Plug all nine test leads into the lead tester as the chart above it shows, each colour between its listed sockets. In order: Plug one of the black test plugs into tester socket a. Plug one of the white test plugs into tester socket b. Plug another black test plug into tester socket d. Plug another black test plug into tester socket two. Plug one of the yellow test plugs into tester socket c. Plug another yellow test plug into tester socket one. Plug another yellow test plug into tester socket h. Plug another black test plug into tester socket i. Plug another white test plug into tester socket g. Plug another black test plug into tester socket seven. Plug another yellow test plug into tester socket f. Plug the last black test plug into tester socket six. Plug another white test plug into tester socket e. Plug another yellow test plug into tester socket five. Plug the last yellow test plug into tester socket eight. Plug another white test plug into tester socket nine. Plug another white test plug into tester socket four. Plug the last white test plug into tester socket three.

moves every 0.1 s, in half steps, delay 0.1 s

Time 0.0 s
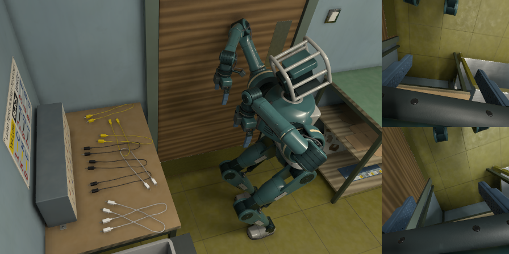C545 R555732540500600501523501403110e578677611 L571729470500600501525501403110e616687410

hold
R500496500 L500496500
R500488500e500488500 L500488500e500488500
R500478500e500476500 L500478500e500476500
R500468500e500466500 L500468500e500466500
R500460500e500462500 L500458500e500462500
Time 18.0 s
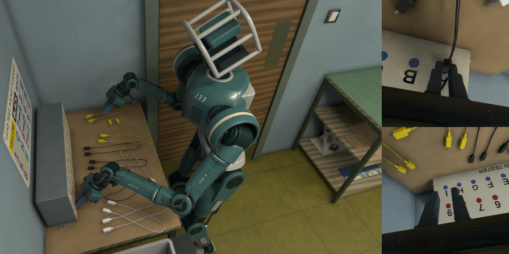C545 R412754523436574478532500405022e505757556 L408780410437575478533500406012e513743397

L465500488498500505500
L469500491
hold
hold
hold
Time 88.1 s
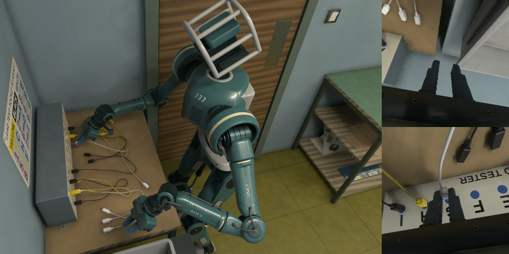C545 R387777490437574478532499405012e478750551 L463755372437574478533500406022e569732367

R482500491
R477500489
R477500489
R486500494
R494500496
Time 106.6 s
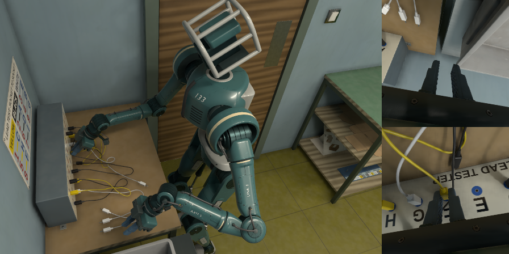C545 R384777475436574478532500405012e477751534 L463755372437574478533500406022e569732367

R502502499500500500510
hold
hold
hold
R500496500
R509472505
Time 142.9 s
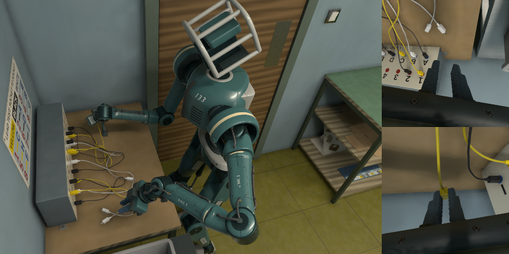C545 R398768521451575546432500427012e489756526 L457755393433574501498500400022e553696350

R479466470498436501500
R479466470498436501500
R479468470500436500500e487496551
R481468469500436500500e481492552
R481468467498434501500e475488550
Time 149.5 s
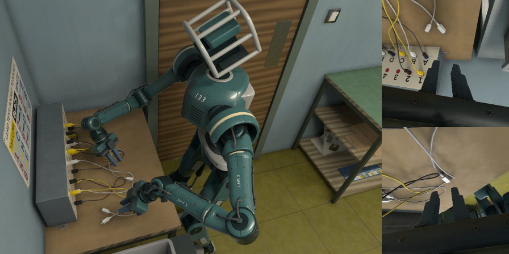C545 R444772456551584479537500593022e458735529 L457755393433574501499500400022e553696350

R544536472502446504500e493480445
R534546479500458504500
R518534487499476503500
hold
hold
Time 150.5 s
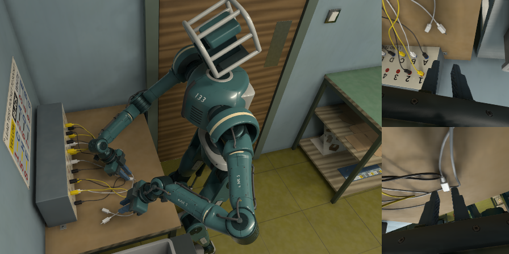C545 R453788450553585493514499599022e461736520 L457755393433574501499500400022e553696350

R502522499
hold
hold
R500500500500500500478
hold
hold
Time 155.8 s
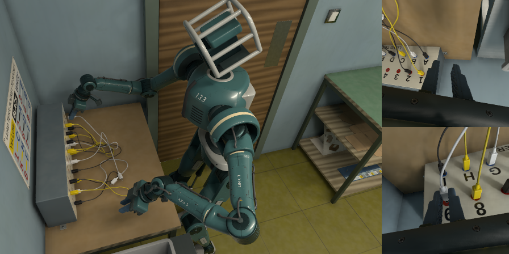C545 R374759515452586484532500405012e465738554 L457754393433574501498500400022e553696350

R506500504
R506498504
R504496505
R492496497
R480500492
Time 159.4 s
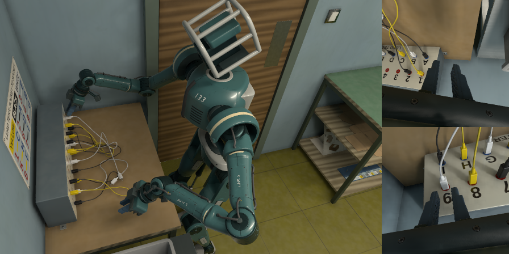C545 R376751515449584483532500405022e465738556 L456756394434575498502500400022e550698350

R574508515495500513500 L469532582500464500500e384568532
R574514515495500516500 L470532579500464500500
R577518511495498516500 L471532577500464500500
R571518509495498516500 L472532579500464500500
R545512505 L472532579500464500500
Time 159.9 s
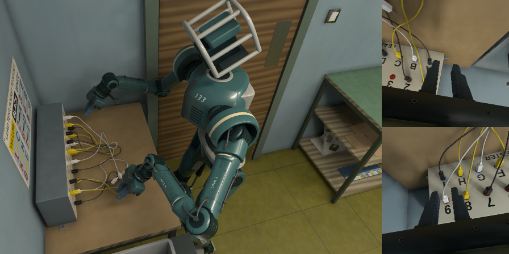C545 R396754518438575479533500405022e486747568 L448764415437575477534500406022e521717364

L472532579500464500500e412556597
R500500500 L472532579500464500500e421548603
L473532580500466500500e431544610
L474532579500466500500e444540612
L474532575500466500500e454532614
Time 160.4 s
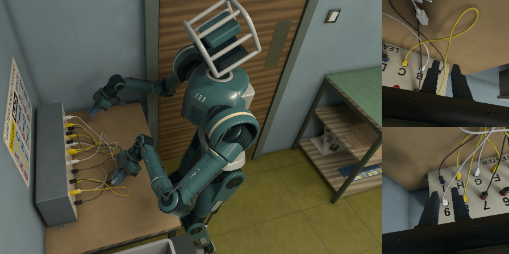C545 R398755518437575478533500405022e488747569 L441773436448574458563500422022e501730392

L478544564500470500500e470526602
L484552550500478500500
L494538528
L498514510500498500500
hold
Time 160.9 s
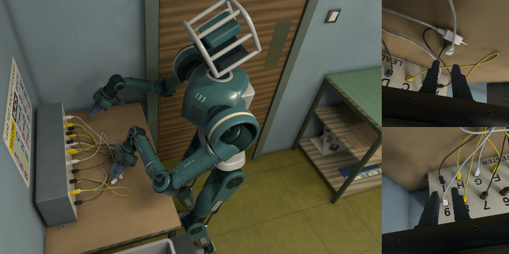C545 R398755518437575478533500405022e488747569 L437782447456574449575499434022e497735409

hold
L496510493512504492500
L496520487522506482500
L497526484525506479500
L498528487522506482500
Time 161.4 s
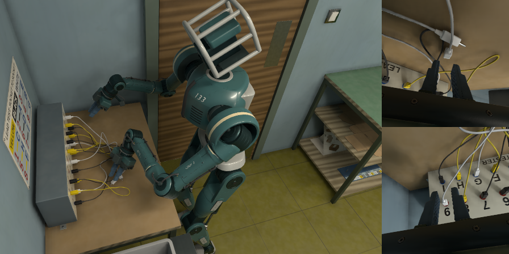C545 R398755518437575478533500405022e488747569 L437785445463584460573500432022e499735405

L498530492513504489500
L498530496505500496500
L501520502
hold
L500500500
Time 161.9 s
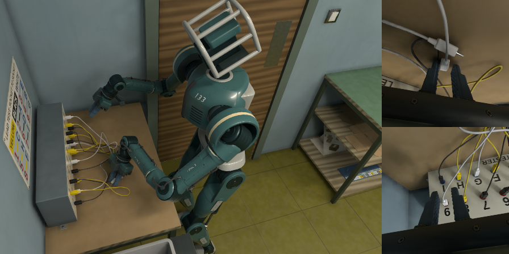C545 R398755518437575478533500405022e488747569 L437791444467588466572500431022e501736404

L500500500500500500478
hold
hold
hold
hold
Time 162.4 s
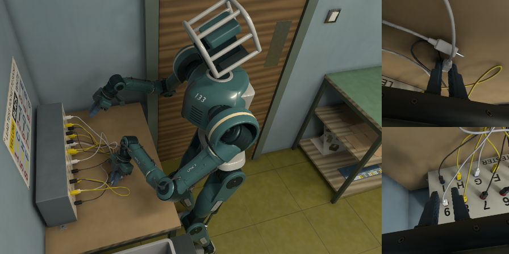C545 R398755518437575478533500405022e488747569 L437791444467588466572500431012e501736404

hold
hold
L497464499500502500500
L494428501498504501500e481474485
L472412507497512504500e469462491
L452418515493522508500e465458502
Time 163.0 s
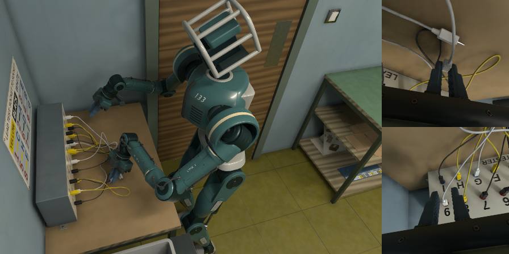C545 R398755518437575478533500405022e488747569 L435781444465587466571501429012e497732402

L437426522492530511500e465458506
L434436524490532512500e466458508
L431440523493534512500
L429442524493534512500
L425448519494532514500
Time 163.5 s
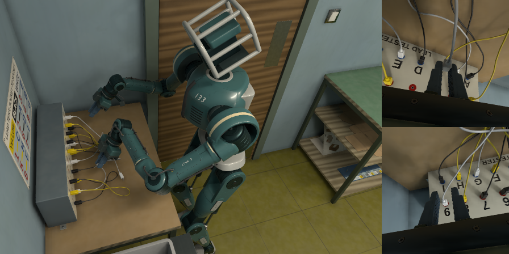C545 R398755518437575478533500405022e488747569 L418763450448581472548501412012e489721404

L423462516495528513500
L433494504497518508500
L447522492499508503500
L469522491
L489510496
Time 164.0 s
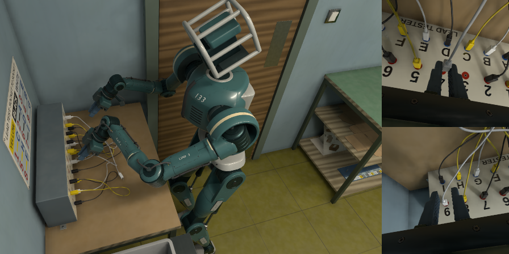C545 R398755518437575478533500405022e488747569 L401760451439576479532500405012e486717408

L500502500
hold
hold
hold
L502502499
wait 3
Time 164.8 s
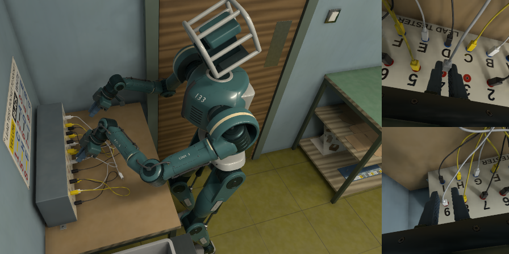C545 R398755518437575478533500405022e488747569 L401760451439576479532500405012e486718408

L489500496
L479500493
L473500491e493486508
L474500493
L484498495
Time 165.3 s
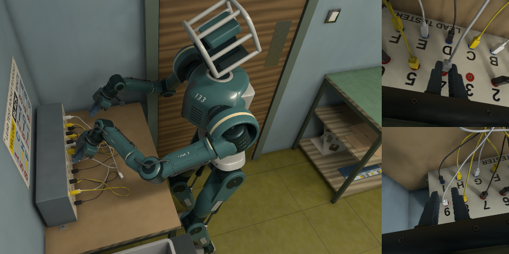C545 R398755518437575478533500405022e488747569 L396761450439576479533500405012e484715410

hold
hold
hold
L492502497
L484502495
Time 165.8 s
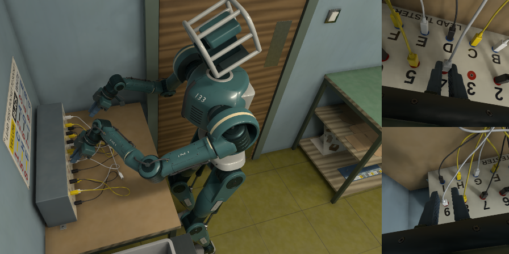C545 R398755518437575478533500405022e488747569 L395760449439576479533500405012e484715410

L474502493500500504500
L469500491
L468500489498502505500
hold
hold
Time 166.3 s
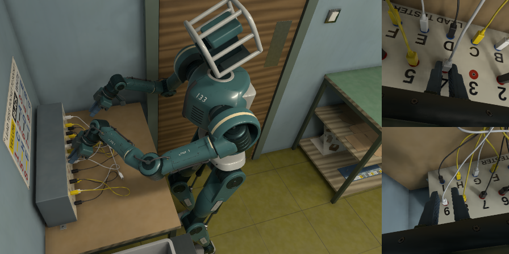C545 R398755518437574478533500405022e488747569 L394761449439576479533500406012e484715412

L489500496500502504500
L502500499501502502500
L504500503
L504500503
hold
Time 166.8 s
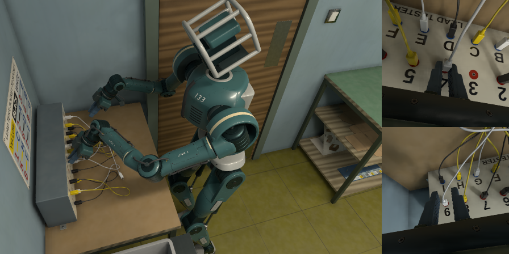C545 R398755518437575478533500405022e488747569 L394761449438576479532500405012e484715411

hold
L503500501502500499510
hold
hold
hold
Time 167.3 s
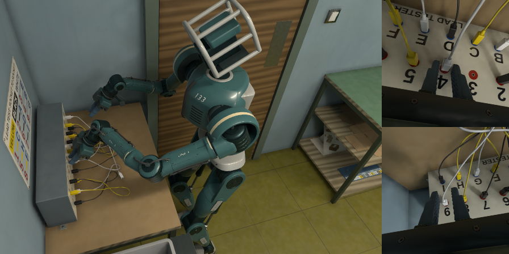C545 R398755518437575478533500405022e488747569 L394761449438576480532501405022e484715410

L503496501
L512472505
L519448506
L515458504
hold
hold
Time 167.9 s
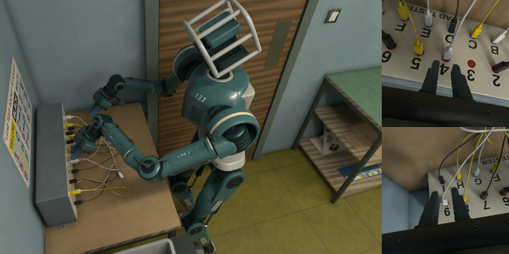C545 R398755518437575478533500405022e488747569 L397753450438576480532501405022e484714408

hold
L501500502
hold
L498508501e498496501
L496522500
L495532498
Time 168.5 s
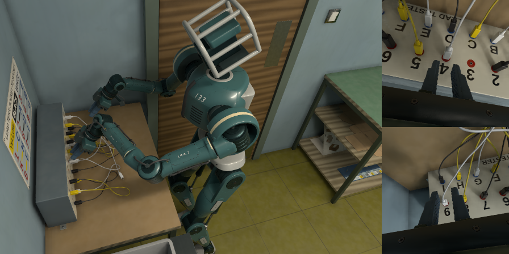C545 R398755518437575478533500405022e488747569 L397754450438576480532501405022e484713408

L496536497
L497526499
L498514501
hold
hold
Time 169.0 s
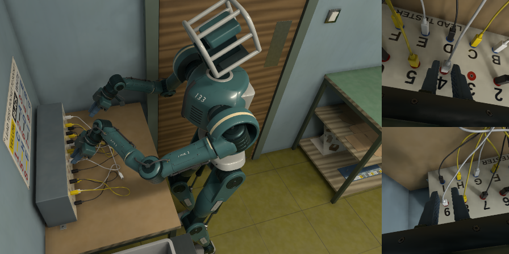C545 R398755518437575478533500405022e488747569 L396761450438576480532501405022e485716410

L499500498500500500478
hold
hold
hold
hold
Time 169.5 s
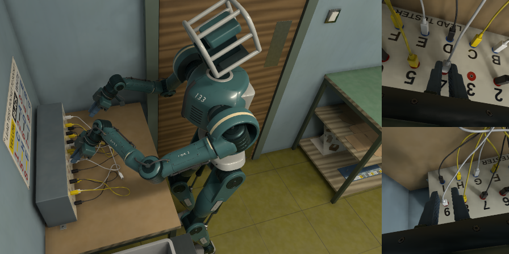C545 R398755518437575478533500405022e488747569 L396761450439576480532501405012e485716410

hold
L496500500
L489500496
L479500494
L471498490498500505500
L471498490
L474498493
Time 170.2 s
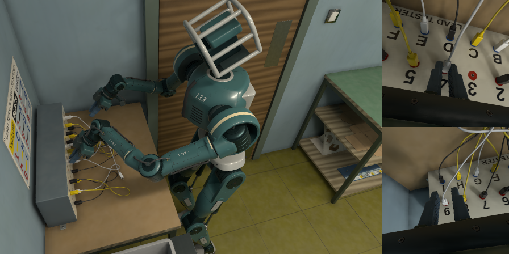C545 R398755518437574478533500405022e488747569 L395761449439577479533500406012e484715411

hold
hold
L489500496
L501500502500502504500
L504500503
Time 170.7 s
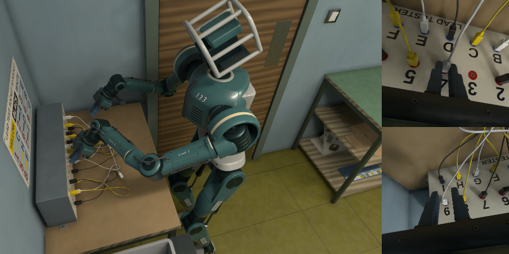C545 R398755518437575478533500405022e488747569 L395761449439576479533500406012e484716410

hold
hold
hold
L502498504502500499510
hold
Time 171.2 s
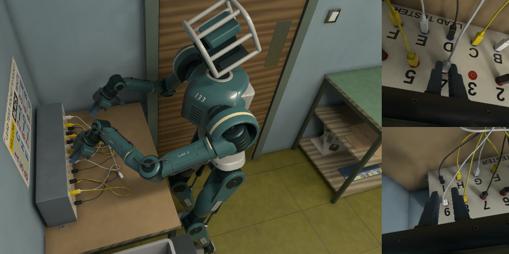C545 R398755518437575478533500405022e488747569 L395761449438576479532501405012e484716410

hold
hold
L502496499
L513472503
L521450506e495480480
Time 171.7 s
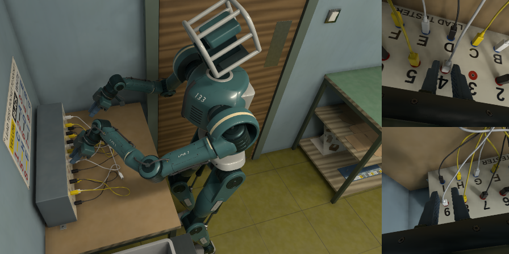C545 R398755518437575478533500405022e488747569 L395760450438576480532501405022e484715409

L516460505
L505486502
L500500500499500498500
hold
hold
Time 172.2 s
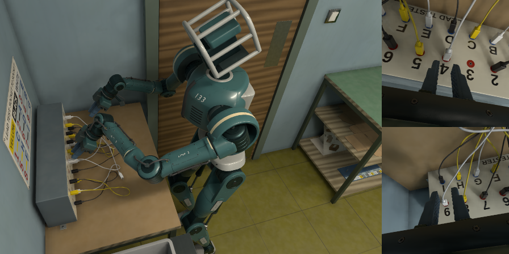C545 R398755518437575478533500405022e488747569 L398753450439576480532501405022e484713408

R513500463500474500500 L534496479500504500500
R526502427500446500500 L569494455498510501500
R536500409500434500500 L585498432499512503500
R538500410498434501500 L582502422501514502500e566508390
R540504414498434501500 L578506417500514500500
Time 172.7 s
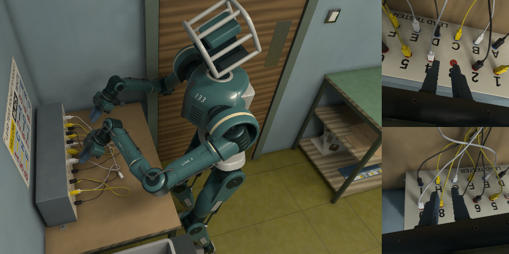C545 R403755504449575457564500424022e485745570 L411752440436575484526501403022e494716387

R544506416500434500500e472494485 L579506416498514501500
R549512418499434498500 L579508416498514501500
R552518419499434498500 L579506416500514500500
R558524423497436499500 L578506417500514500500e605476419
R567524427498436501500 L578506417498514501500e611466427
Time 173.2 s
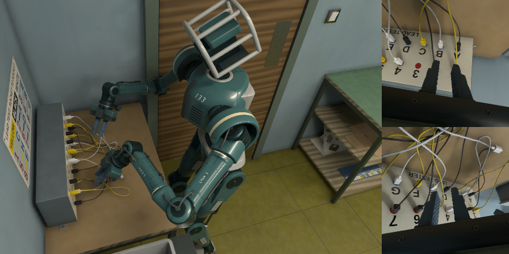C545 R416759482482575436596500474022e477744565 L432754418434575492513501401022e519713363

R573530431500434500500 L578506417498514501500e619460437
R574534433500434500500 L578506419500514500500e622454449
R572542433499434498500 L578506417500512500500e625446459
R568550438499436498500 L573504422501512502500
R552564448500446500500 L546502453
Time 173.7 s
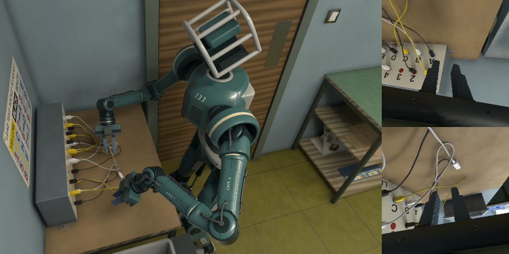C545 R435768463522574437594500533022e471744551 L453755396433574500500500400022e551701350

R537574457498460501500 L516502483500504500500
R518552478500478500500
R505518493
hold
hold
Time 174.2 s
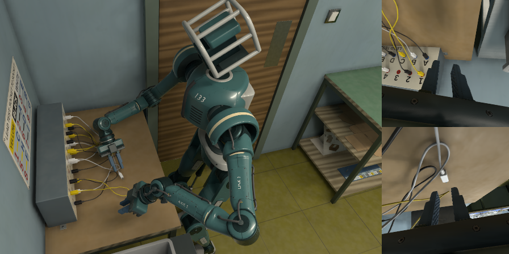C545 R441780456537574444583500556022e470745544 L457755392433574502497500400022e554699350

R508522494500498500500
R515544490500496500500
R513546491
R505534497
R500520500
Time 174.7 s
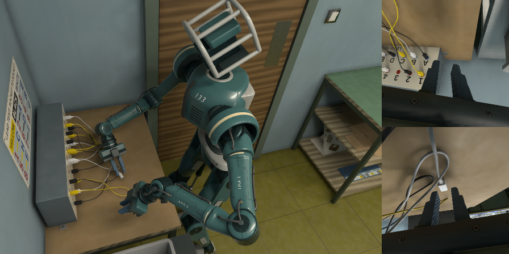C545 R443787454538574445582500557022e472747542 L457755392433574502498500400022e554699350

R500508500
hold
R500500500500500500478
hold
hold
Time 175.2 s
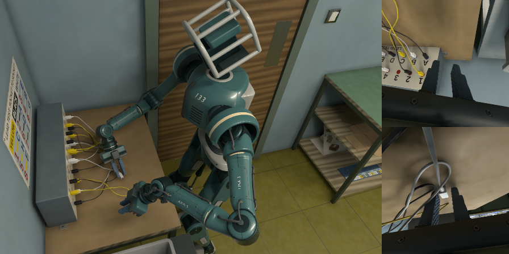C545 R443789454538575445582500557013e472747542 L457755392433574502497500400022e554699350

hold
hold
hold
R515492477
R528482457
R523456460500506500500
